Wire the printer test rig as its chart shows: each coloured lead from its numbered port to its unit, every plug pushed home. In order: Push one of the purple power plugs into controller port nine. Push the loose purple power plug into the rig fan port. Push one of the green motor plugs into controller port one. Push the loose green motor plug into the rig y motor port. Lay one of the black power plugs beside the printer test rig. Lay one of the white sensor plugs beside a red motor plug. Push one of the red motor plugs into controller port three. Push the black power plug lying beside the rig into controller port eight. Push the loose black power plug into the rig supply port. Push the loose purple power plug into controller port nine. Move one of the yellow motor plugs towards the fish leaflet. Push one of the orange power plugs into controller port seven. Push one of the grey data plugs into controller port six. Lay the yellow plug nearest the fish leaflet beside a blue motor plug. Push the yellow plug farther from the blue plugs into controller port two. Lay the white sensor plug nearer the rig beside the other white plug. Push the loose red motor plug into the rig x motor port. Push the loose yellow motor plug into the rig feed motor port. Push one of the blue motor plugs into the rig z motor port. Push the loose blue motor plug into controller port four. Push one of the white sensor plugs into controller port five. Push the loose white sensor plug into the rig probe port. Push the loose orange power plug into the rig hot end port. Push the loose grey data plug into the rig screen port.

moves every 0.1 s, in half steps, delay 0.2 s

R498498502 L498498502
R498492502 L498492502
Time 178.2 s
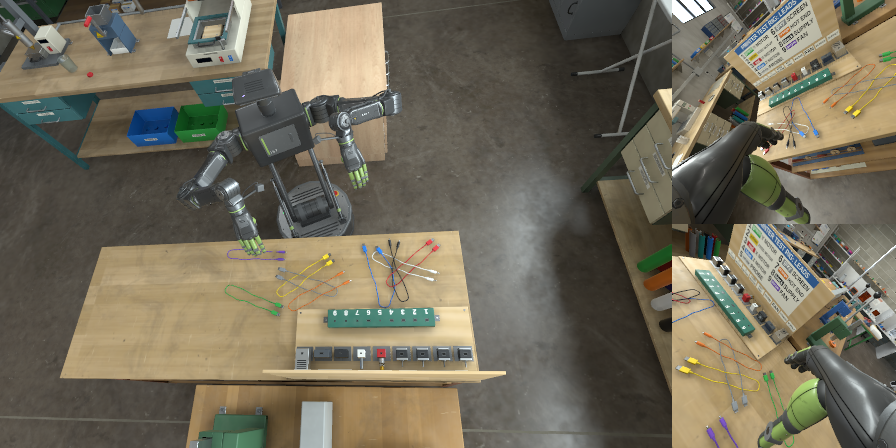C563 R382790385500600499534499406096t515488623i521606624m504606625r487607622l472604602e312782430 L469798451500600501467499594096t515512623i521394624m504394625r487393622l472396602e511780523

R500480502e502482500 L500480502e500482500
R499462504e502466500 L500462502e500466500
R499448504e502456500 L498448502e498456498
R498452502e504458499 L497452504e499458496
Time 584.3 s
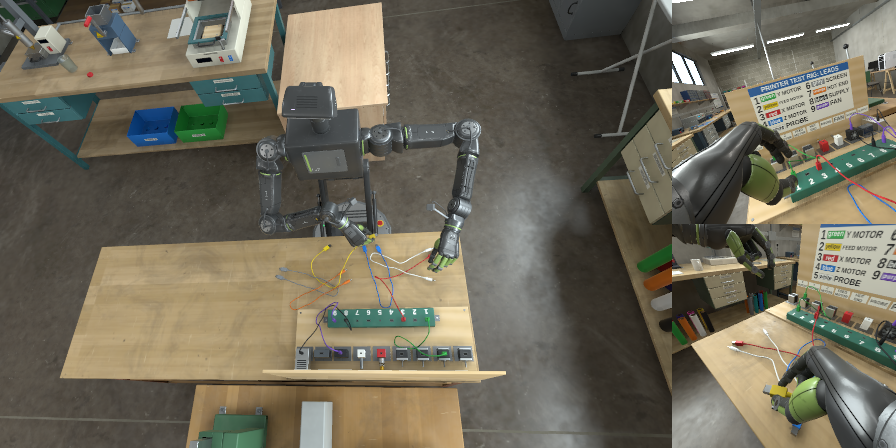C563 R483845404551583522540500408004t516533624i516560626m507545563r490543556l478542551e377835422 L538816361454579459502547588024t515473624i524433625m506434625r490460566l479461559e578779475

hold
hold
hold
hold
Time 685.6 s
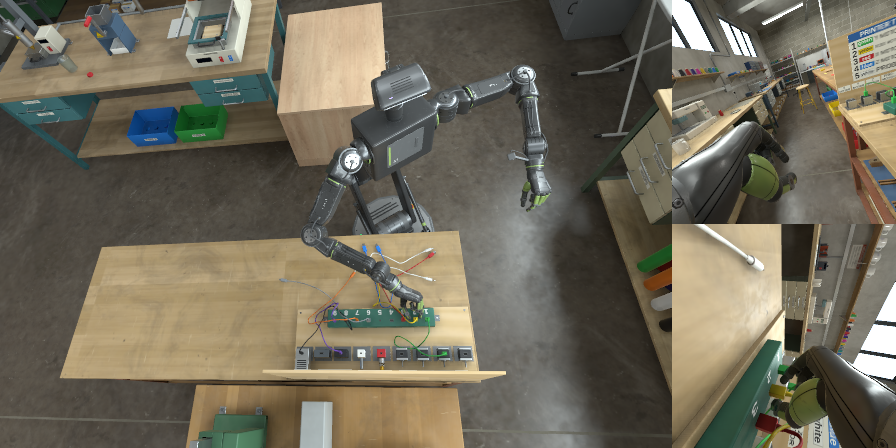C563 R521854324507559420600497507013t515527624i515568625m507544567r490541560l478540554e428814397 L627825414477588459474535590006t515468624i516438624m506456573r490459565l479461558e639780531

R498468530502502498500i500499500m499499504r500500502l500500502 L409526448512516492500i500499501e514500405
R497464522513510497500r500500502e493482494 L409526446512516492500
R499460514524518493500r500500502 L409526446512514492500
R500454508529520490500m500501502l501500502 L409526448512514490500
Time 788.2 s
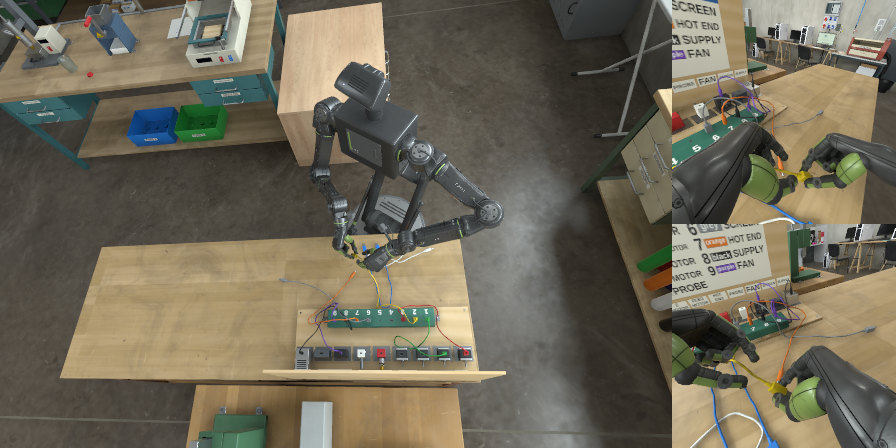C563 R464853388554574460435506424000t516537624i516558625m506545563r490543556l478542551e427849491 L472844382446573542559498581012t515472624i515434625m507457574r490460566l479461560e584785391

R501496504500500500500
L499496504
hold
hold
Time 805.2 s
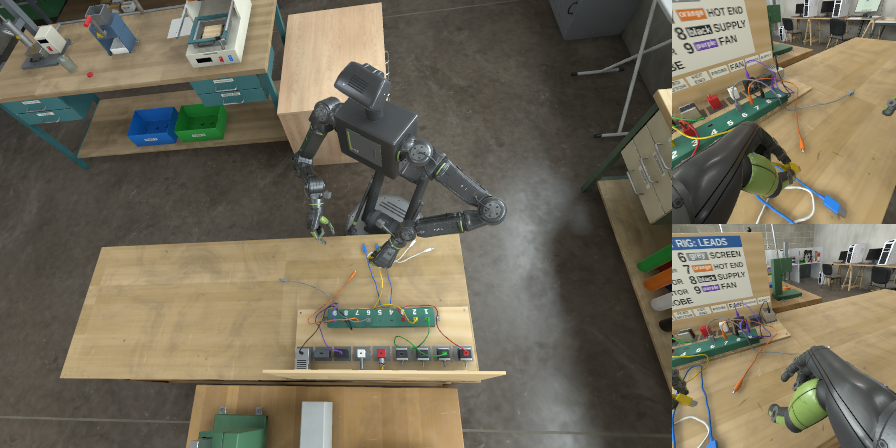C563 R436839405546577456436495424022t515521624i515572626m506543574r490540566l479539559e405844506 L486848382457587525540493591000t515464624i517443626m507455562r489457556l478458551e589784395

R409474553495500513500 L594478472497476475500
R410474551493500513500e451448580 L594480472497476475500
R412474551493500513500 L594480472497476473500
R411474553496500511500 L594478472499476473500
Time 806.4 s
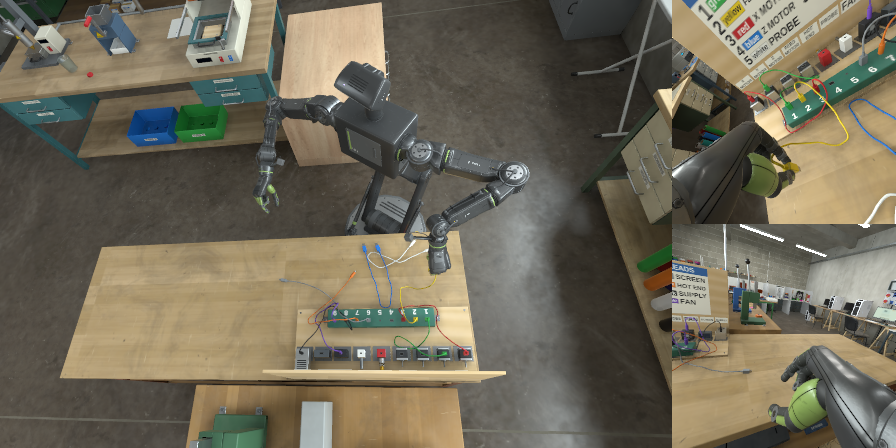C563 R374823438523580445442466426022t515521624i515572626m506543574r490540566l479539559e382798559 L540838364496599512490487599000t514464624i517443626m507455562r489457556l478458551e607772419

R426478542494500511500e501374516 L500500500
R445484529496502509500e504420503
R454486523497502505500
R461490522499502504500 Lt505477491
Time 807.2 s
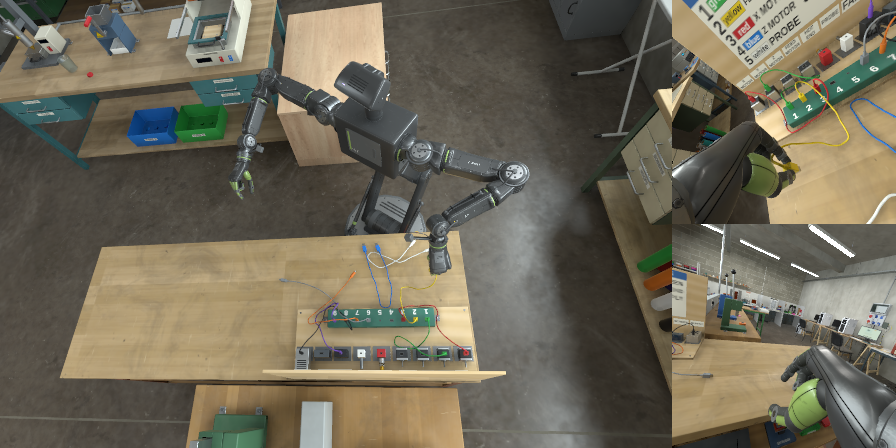C563 R351817451513579440445456429022t515521624i515572626m506543574r490540566l479539559e383773565 L540838364496599512490487599000t515464624i517443626m507455562r489457556l478458551e607773419

hold
hold
hold
hold
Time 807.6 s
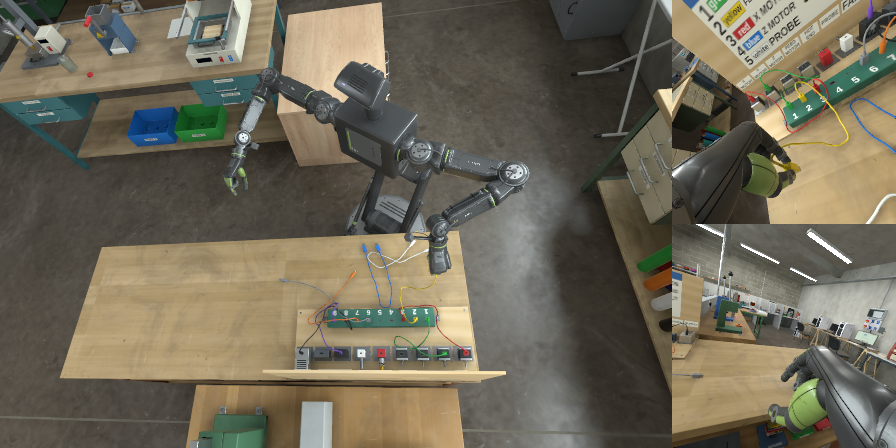C563 R346815454511579439447453429022t515521624i515572626m506543574r490540566l479539559e384774567 L540838364496599512490488599000t515464624i517443626m507455562r489457556l478458551e607773419

hold
R502498500 L500498500
R502498498 L500500498
hold
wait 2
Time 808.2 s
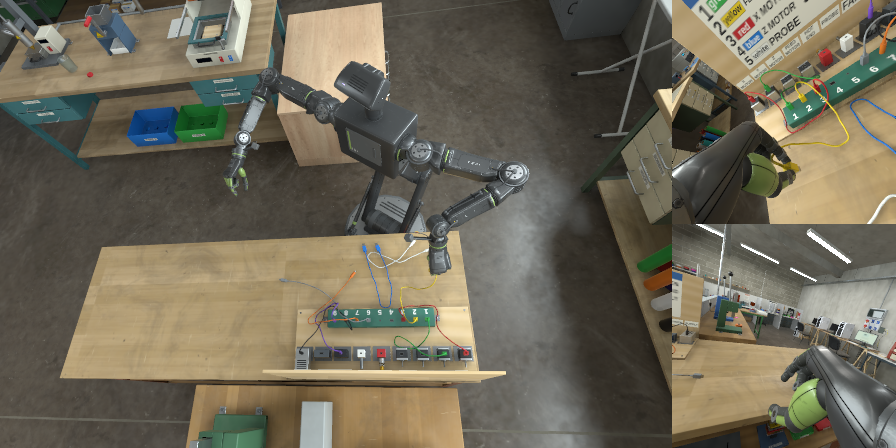C563 R346815454511579439447453430022t515521624i515572626m506543574r490540566l479539559e384774567 L540838364496599512490488599000t515464624i517443626m507455562r489457556l478458551e607773419

L486488487
L469478473
L448474454
L431474441
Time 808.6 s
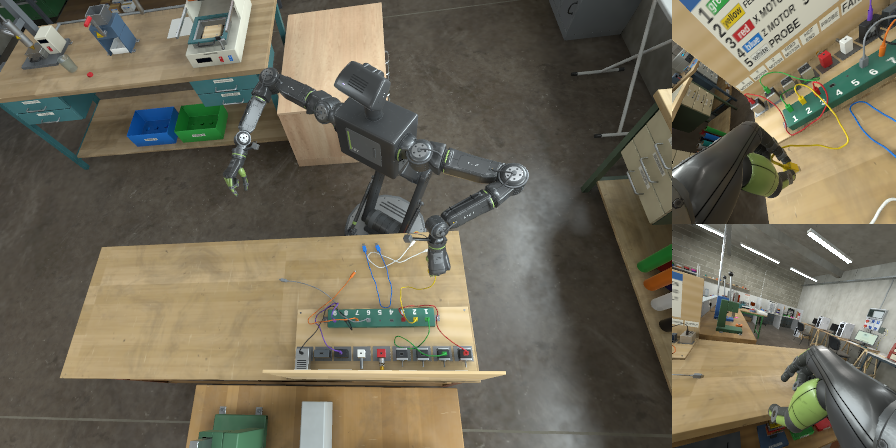C563 R346815454511579439447453430022t515521624i515572626m506543574r490540566l479539559e384774567 L537836361496599512490488599000t515464624i517443626m507455562r489457556l478458551e605774415

L422474435
L424476433
L436480425
L450484416
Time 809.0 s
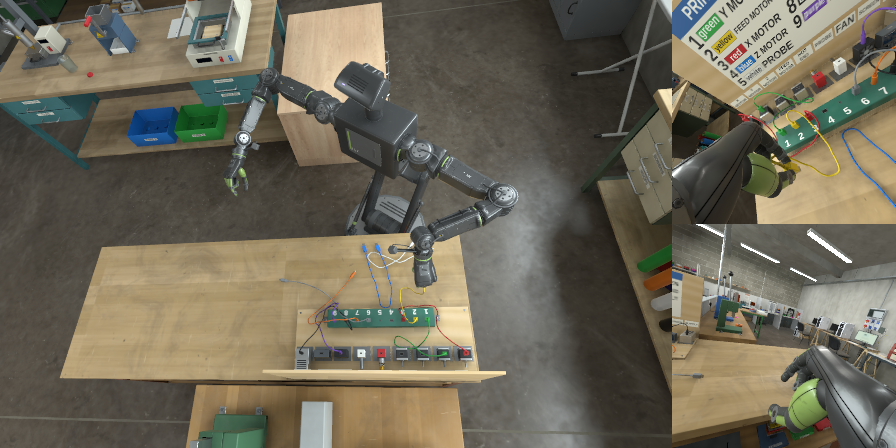C563 R346815453511579439447453429022t515521624i515572626m506543574r490540566l479539559e384774567 L521831348497599513490487599000t515464624i517443626m507455562r489457556l478458551e592779397

L462488408e437506450
L471492404
L476496401
L480502400
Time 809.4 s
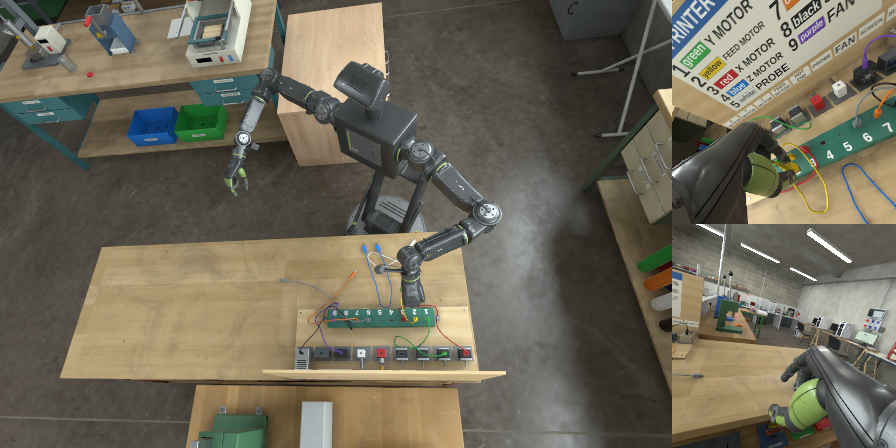C563 R346815454511579439447453430022t515521624i515572626m506543574r490540566l479539559e384773567 L513829331497599513490487599000t515464624i517443626m507455562r489457556l478458551e581782388

L484508399
L490514400
L496524401
L501534406
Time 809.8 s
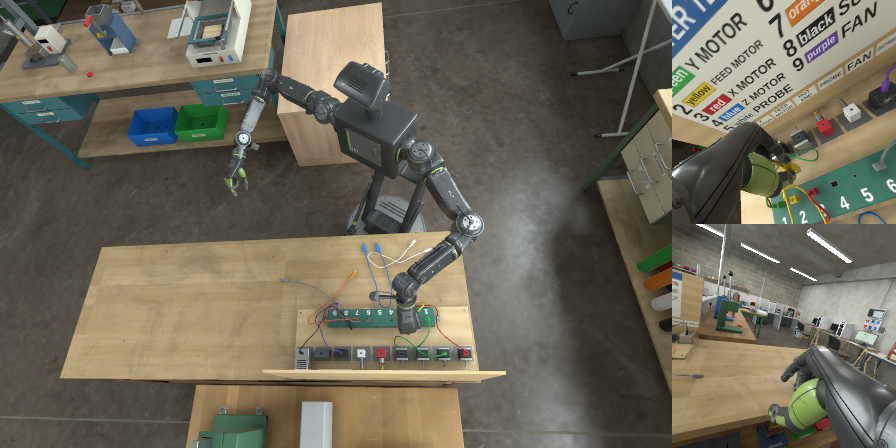C563 R346815453511579439447453429022t515521624i515572626m506543574r490540566l479539559e384773567 L508830309497599513490486599000t515464624i517443626m507455562r489457556l478458551e566783380

L502546431
L504552460
L506544483
L505532495e493508503
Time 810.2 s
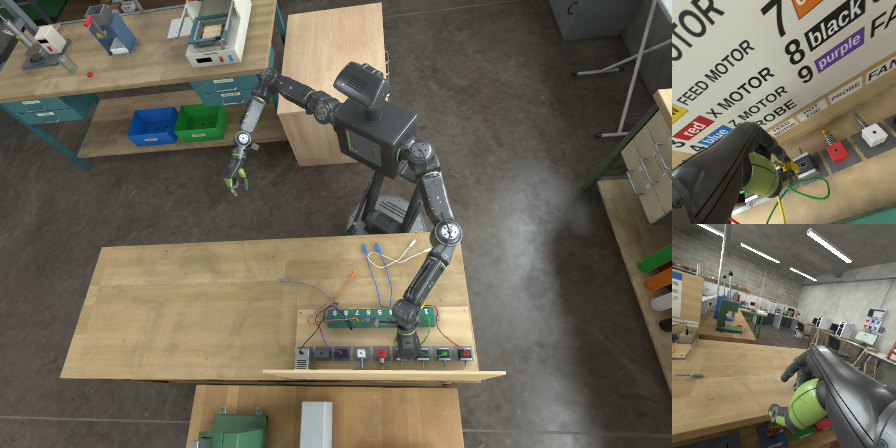C563 R346815453511579439447453429022t515521624i515572626m506543574r490540566l479539559e384773567 L507839292496599514490486599000t515464624i517443626m507455562r489457556l478458551e549786375

L504516501
hold
Li504524489
hold
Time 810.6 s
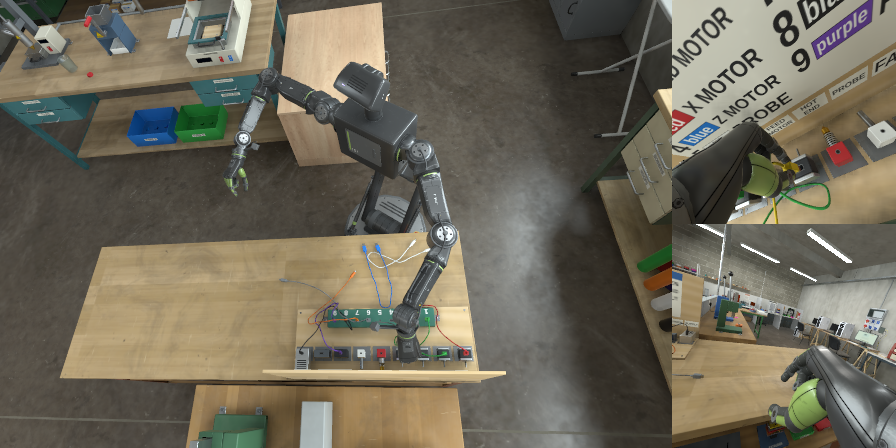C563 R346815453511579439447453429022t515521624i515572626m506543574r490540566l479539559e384773567 L507845290497599512490488599000t515464624i517443626m507455562r489457556l478458551e546788375

hold
hold
hold
L504498503
hold
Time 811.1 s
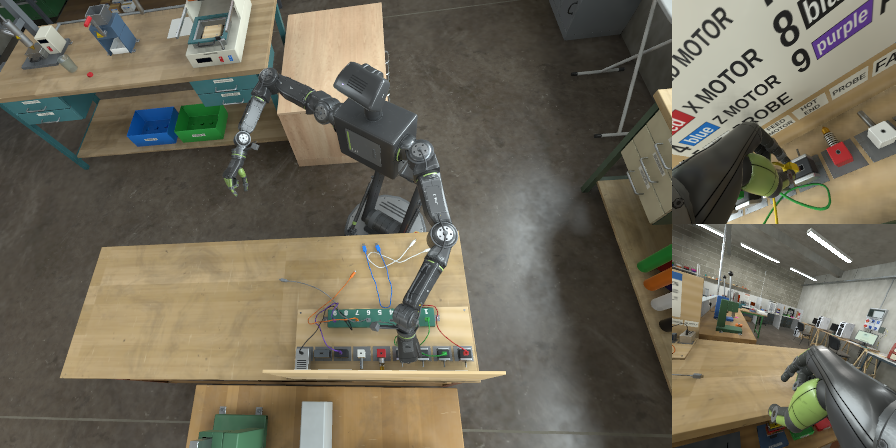C563 R346815453511579439447453429022t515521624i515572626m506543574r490540566l479539559e384773567 L507845290497599512490488599000t515464624i516443626m507455562r489457556l478458551e546788375

hold
hold
L500502500496506499500t504472488i506528486
L498506500493514496500i506530485
L498510500493516494500t504471487
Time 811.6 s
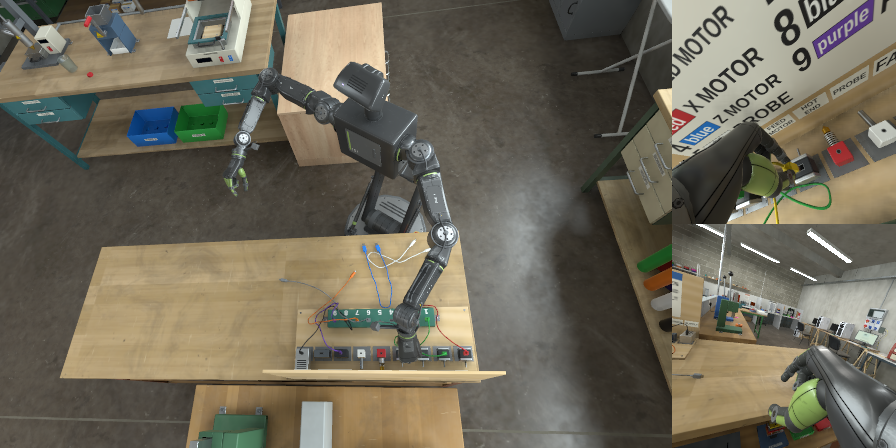C563 R346815453511579439447453429022t515521624i515572626m506543574r490540566l479539559e384773567 L507845290497599512490488599000t515464624i516443626m507455562r489457556l478458551e547788375

L498510498493516496500
hold
L502500500
L502498502
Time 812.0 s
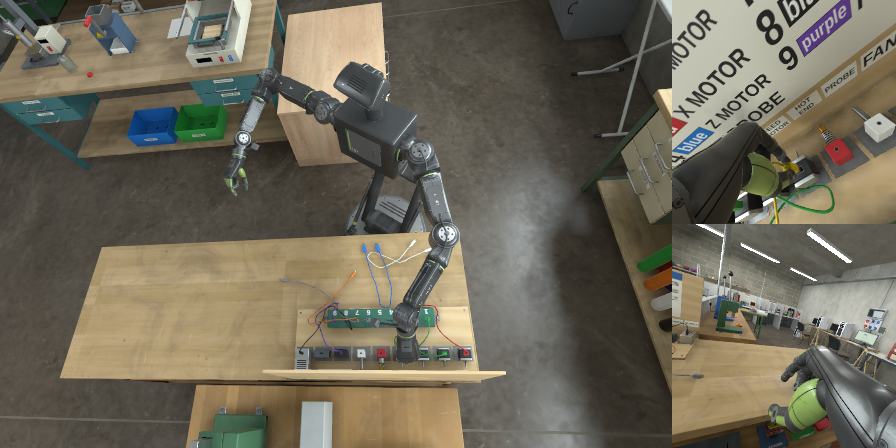C563 R346815453511579439447453429022t515521624i515572626m506543574r490540566l479539559e384773567 L507847290501600507501493600000t515464624i516443626m507455562r489457556l478458551e548790376

hold
L502498502
L502500502498500500500
L502502502496500499500
L502506502
L502508502
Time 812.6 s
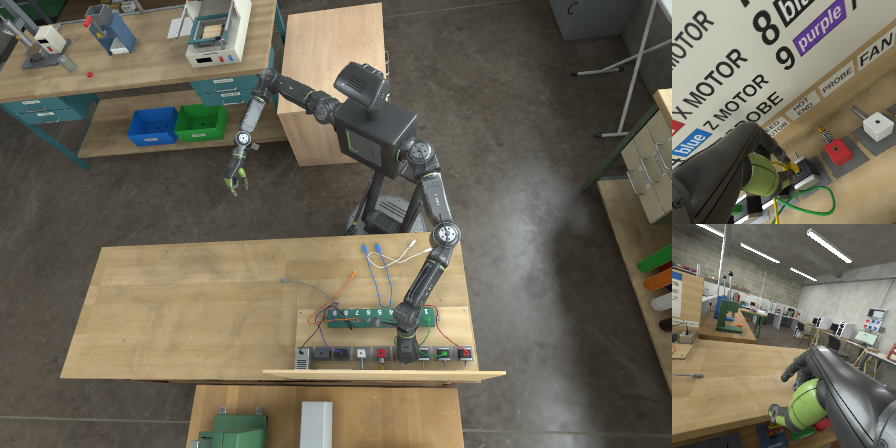C563 R346815453511579439447453429022t515521624i515572626m506543574r490540566l479539559e384773567 L507848290501600506502494600000t515464624i516443626m507455562r489457556l478458551e549790376

L500510502
L502508502
L502506502
hold
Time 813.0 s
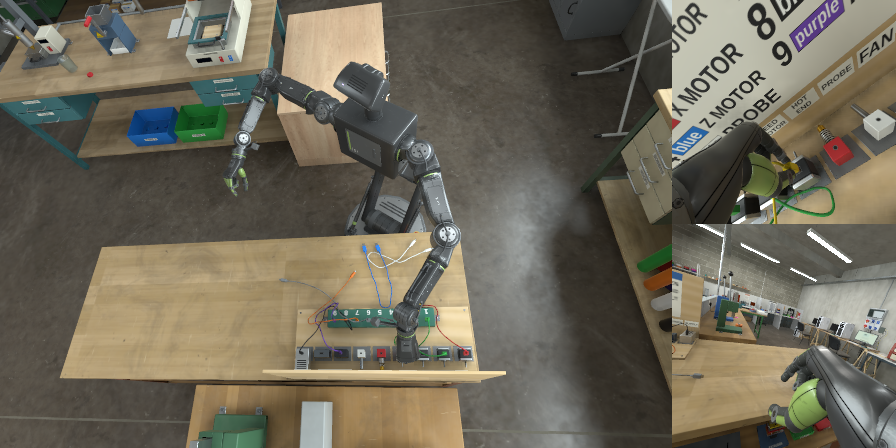C563 R346815453511579439447453429022t515521624i515572626m506543574r490540566l479539559e384773567 L507850290501600505502495600000t515464624i516443626m507455562r489457556l478458551e549791376

hold
L504504503
L504508503
L505514503
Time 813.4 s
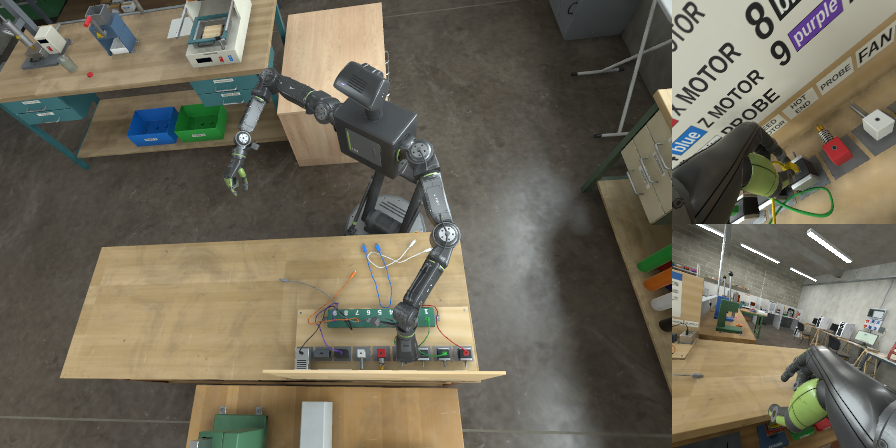C563 R346815454511579439447453429022t515521624i515572626m506543574r490540566l479539559e384773567 L506850290501600505502495600000t515464624i516443626m507455562r489457556l478458551e549791376

L504520503
L503522505
L505526505
L505532503
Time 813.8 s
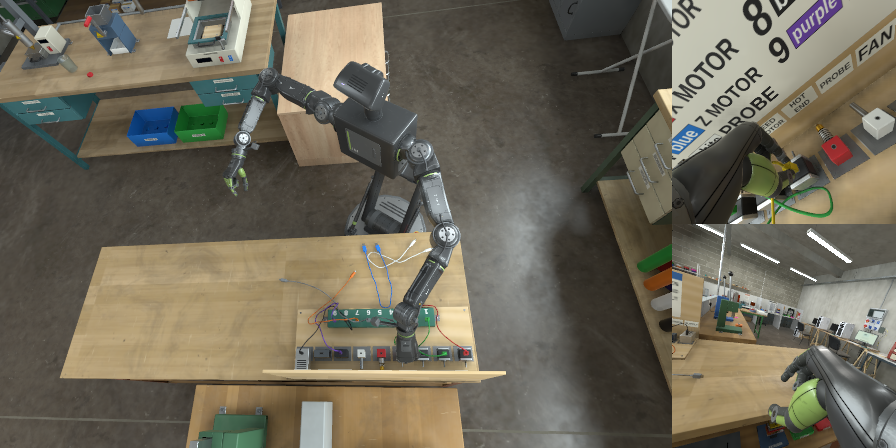C563 R346815454511579439447453430022t515521624i515572626m506543574r490540566l479539559e384773567 L507851290501600504502496600000t515464624i516443626m507455562r489457556l478458551e549792376

L505534503
Lt504471487
L504520503
L504512501
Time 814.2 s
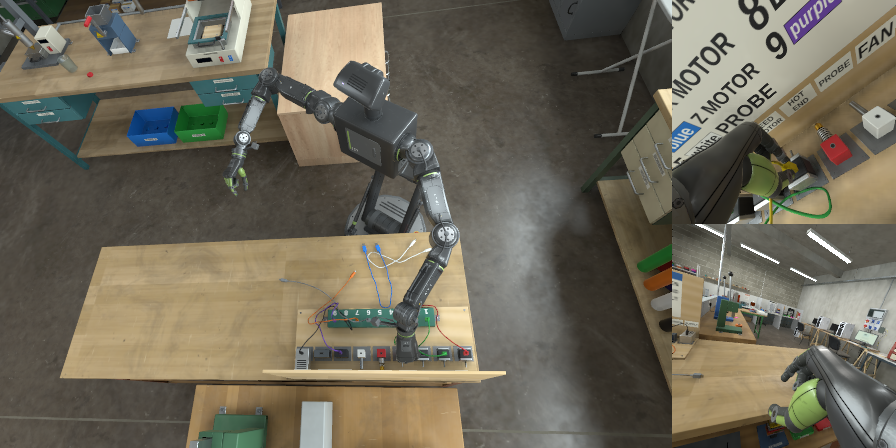C563 R346815454511579439447453430022t515521624i515572626m506543574r490540566l479539559e384774566 L507853290500600503502497600000t515463624i516443626m507455562r489457556l478458551e548793376

L504504501
L502498500
L502496500
hold
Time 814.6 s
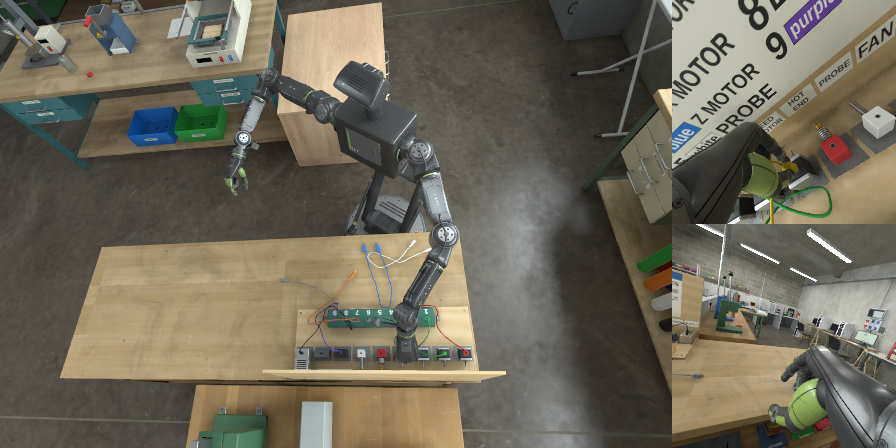C563 R346815454511579439447453429022t515521624i515572626m506543574r490540566l479539559e384774567 L507852290501600504502496600000t515463624i516443626m507455562r489457556l478458551e548792376

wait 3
Lt502484495i503516494
Lt500499500i500501500
Lt500502500i500498500
Lt500504500i499496500
Lt500509499i499490499m500500502r500501502l500501501
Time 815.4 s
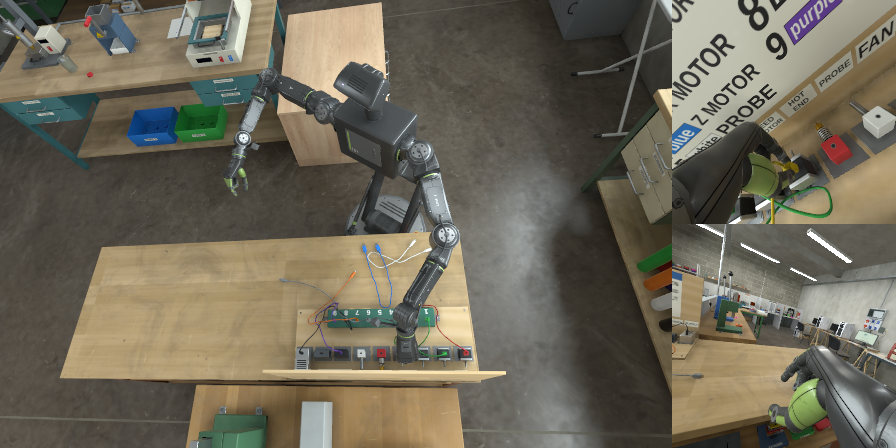C563 R346815453511579439447453429022t515521624i515572626m506543574r490540566l479539559e384773567 L507852290501600505502495600002t515465625i516442626m507455562r489457556l478458551e549792376

Lt500512499i499488499m500503504r500500504l501503503
Lt500507500i499492499m500500505r500501504l501502505
Li500498500m500501507
Lm500500506r501503504
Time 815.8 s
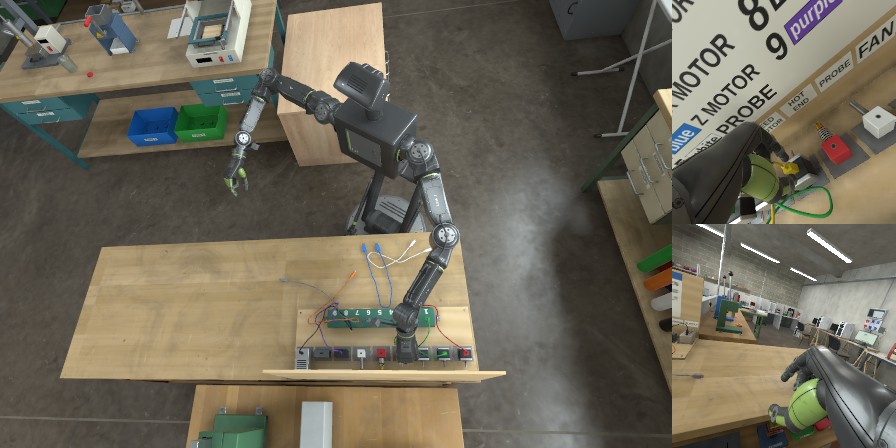C563 R346815453511579439447453429022t515521624i515572626m506543574r490540566l479539559e384773567 L507852290501600505502495600016t515475624i515431625m507457565r490457559l478461553e549792376

Lm500500502r500502505l500500502
Lm500500503
Lm499500503r500500502l500500502
L502494502m499500504r500500501
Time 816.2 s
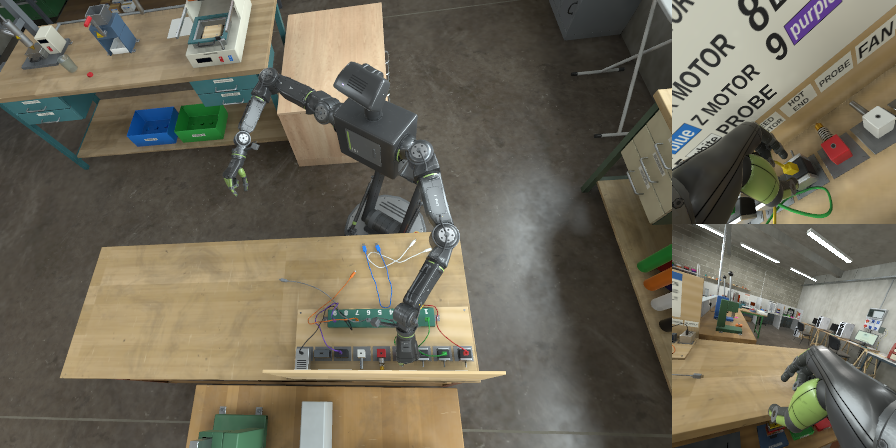C563 R346815453511579439447453429022t515521624i515572626m506543574r490540566l479539559e384773567 L507852290501600505502495600017t515476624i515431625m507457571r490460564l478461557e549792376

L500488502m499499504l501500502
L495474503
L493456505m500499501
L491434506m501500499
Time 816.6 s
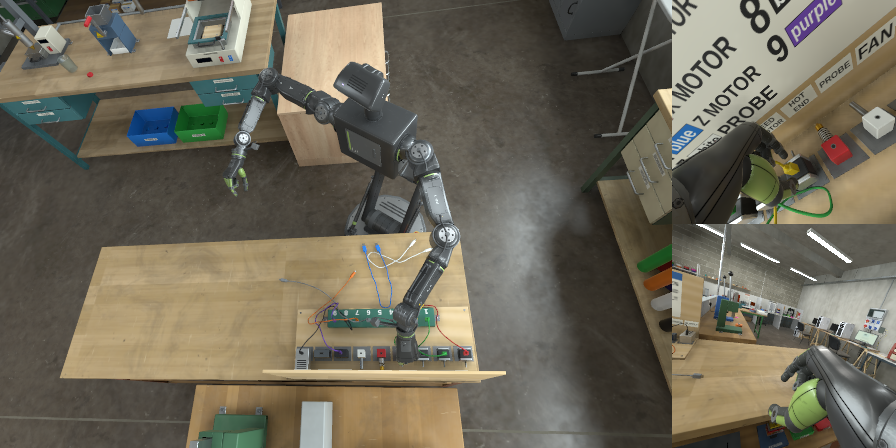C563 R346815453511579439447453429022t515521624i515572626m506543574r490540566l479539559e384773567 L506851290501600505502495600017t515476624i515431626m506457575r490460566l479461559e549791376

L488416508e504462499
L486426528501508504500m500500499
L485456560500520510500
L484488585501528516500
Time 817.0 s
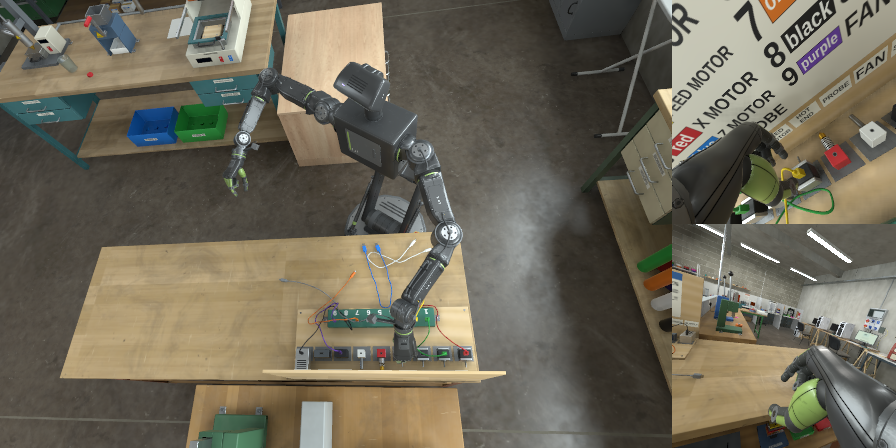C563 R346815453511579439447453429022t515521624i515572626m506543574r490540566l479539559e384773567 L504838290501600504502496600017t515476624i515431625m506457575r490460566l479461559e550786375

L483504592502530519500
L480508594505532517500
L477508593505532517500
L477506593507532518500
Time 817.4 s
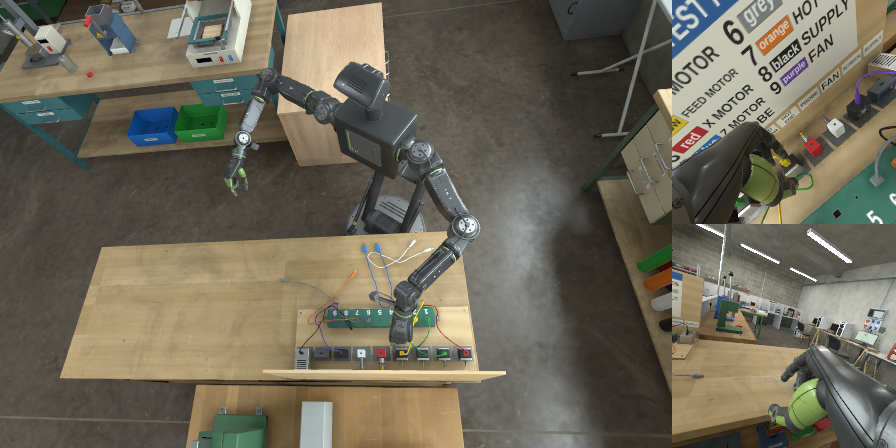C563 R346815453511579439447453429022t515521624i515572626m506543574r490540566l479539559e384773567 L500833306492600505520497598017t515476624i515431625m506456574r490460566l479461559e566786380

L478504594507534518500
L478502594509534516500
L478502594509532516500
L477502591509532516500
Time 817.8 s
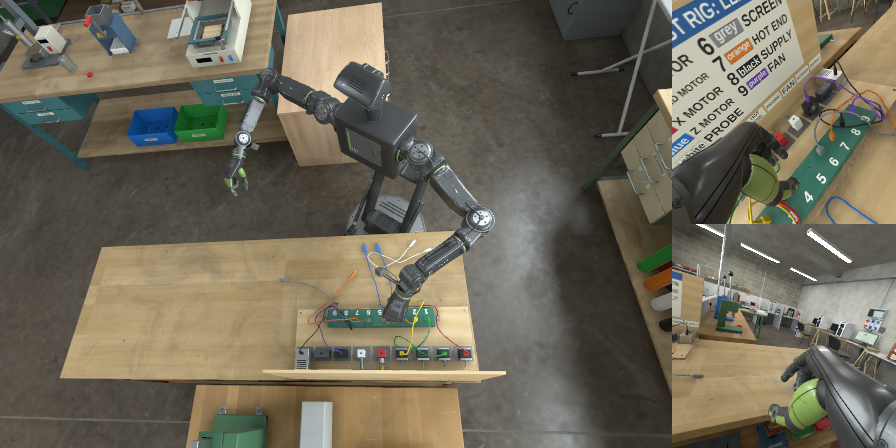C563 R346815453511579439447453429022t515521624i515572626m506543574r490540566l479539559e384773567 L494835328481597513546497589017t515476624i515431625m506456574r490460566l479461559e580786388

R502498502 L477500591511532517500
L477502591511532515500
L477504591512532513500
L477508591514532513500
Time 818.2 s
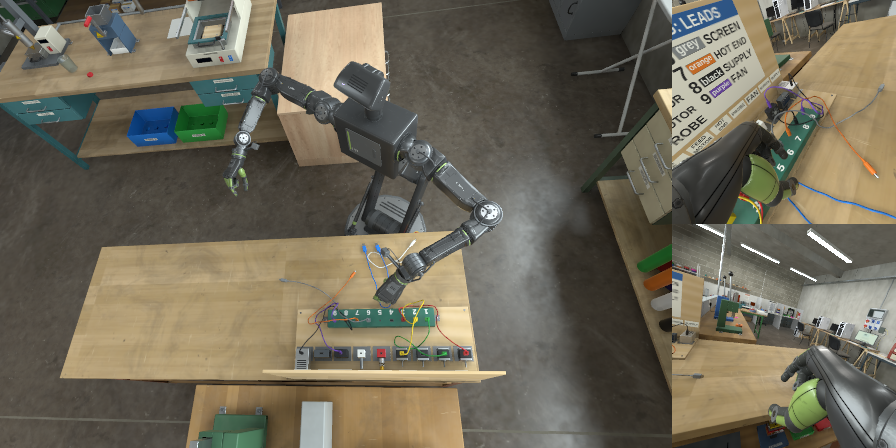C563 R346815454511579439447453429022t515521624i515572626m506543574r490540566l479539559e384773567 L489835346475594523563498578017t515476624i515431625m506456574r490460566l479461559e584785391

L477512591514532513500
L477518589514532511500
L478524587514532511500e491508494
L476532585516532511500
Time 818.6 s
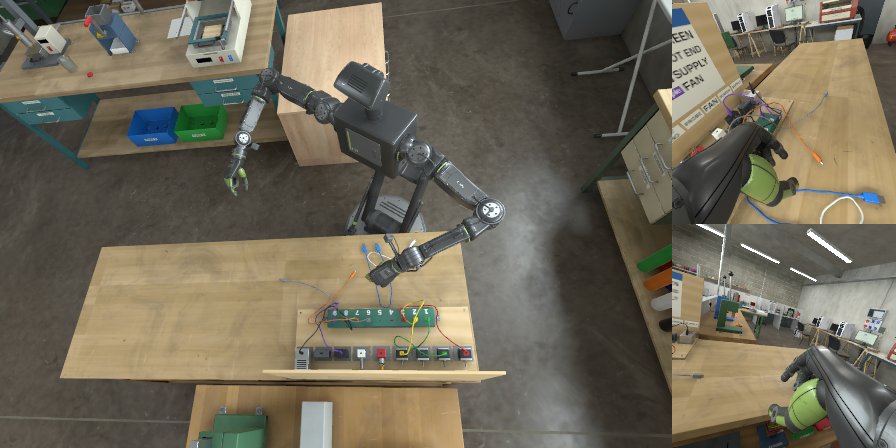C563 R346815454511579439447453429022t515521624i515572626m506543574r490540566l479539559e384773567 L484837366474589537579498561017t515476624i515431625m506456574r490460566l479461559e586785393

L477542579516532510500
L481556574517532508500
L482564566515532505500
L485564550513528505500
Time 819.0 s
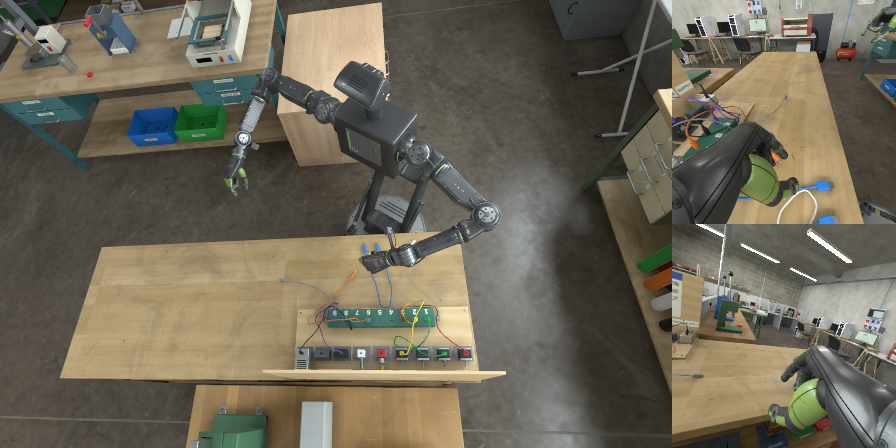C563 R346815454511579439447453429022t515521624i515572626m506543574r490540566l479539559e384773567 L479844385478582553592499540017t515476624i515431625m506456574r490460566l479461559e583789391

L492558531511522504500
L497542514507514504500
L501520504
L504504501500502500500
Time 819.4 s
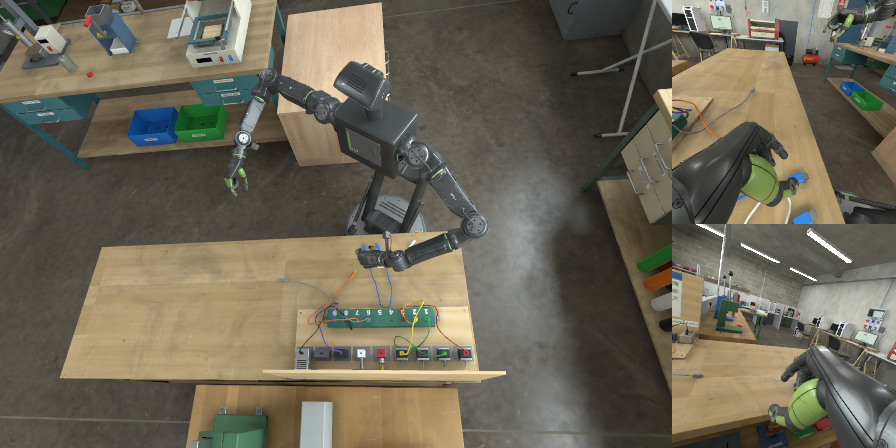C563 R346815454511579439447453429022t515521624i515572626m506543574r490540566l479539559e384773567 L476858396488575565598500519017t515476624i515431625m506456574r490460566l479461559e575801388

hold
L502496500
L499506506500498500500t500499500i499501500
L492522517500496500500
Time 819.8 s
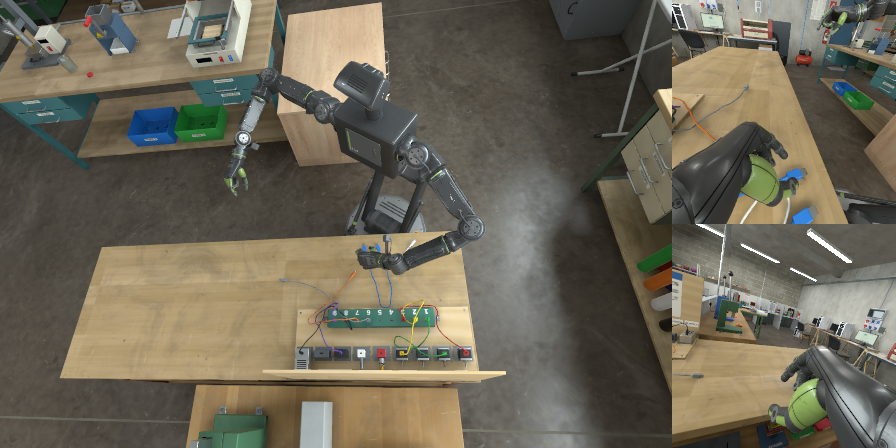C563 R346815454511579439447453429022t515521624i515572626m506543574r490540566l479539559e384773567 L476860397489574566599500517017t515476624i515431625m506456574r490460566l479461559e574801388

L492534521500496500500i500501500e492510498
L496534511500494500500
L499528504
L504522503
